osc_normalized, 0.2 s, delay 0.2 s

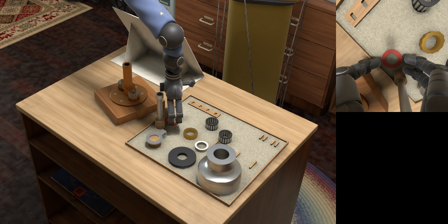R 710 -287 38, -1 -1 -100, 94 35 -1, 56, tips 0 -40 165, 15 39 167, -15 39 167. Base. Camera 2101 -10 1175, -77 -16 -62, -21 98 0

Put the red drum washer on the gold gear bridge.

[0.003, 0.002, -0.050, 0.000, 0.000, 0.000, 0.28, 0.000, 0.000, 0.000, 0.000, 0.000, 0.000, 0.000, 0.000, 0.000, 0.000, 0.000, 0.000]
